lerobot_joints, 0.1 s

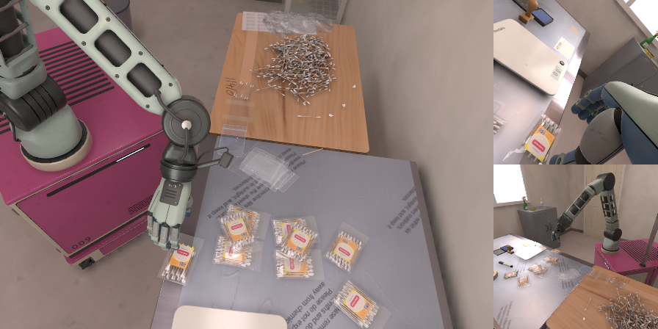R joints -21 16 3 113 -52 54 109, 817 48 108, 3 -5 -100, 61 -79 6, 56, tips 13 5 105, 18 73 106, 4 74 106, -10 73 102, -23 76 91. Camera 1089 -40 703, -43 39 -81, 61 79 5
{"j1.pos": -20.7, "j2.pos": 16.0, "j3.pos": 2.9, "j4.pos": 112.8, "j5.pos": -52.5, "j6.pos": 53.5, "j7.pos": 109.4, "grip.pos": 70, "thumb_x.pos": 12.7, "thumb_y.pos": 4.8, "thumb_z.pos": 104.6, "index_x.pos": 17.9, "index_y.pos": 73.4, "index_z.pos": 105.6, "middle_x.pos": 3.8, "middle_y.pos": 73.8, "middle_z.pos": 105.6, "ring_x.pos": -10.4, "ring_y.pos": 73.4, "ring_z.pos": 102.4, "little_x.pos": -23.3, "little_y.pos": 75.6, "little_z.pos": 91.1}

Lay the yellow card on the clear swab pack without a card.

{"done": true}
